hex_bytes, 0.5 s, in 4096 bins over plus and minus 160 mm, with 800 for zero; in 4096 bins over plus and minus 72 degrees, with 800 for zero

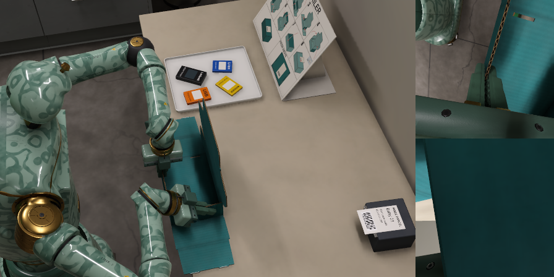R -18 1435 871, 80 57 19, -23 -1 97, 3. L -162 1423 994, -8 100 0, 97 8 23, 3. Base. Camera 1483, -1 79 62, 100 2 0

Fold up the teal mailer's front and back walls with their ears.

83181F81A83C7EF832F73800800800800800800FFF800800800
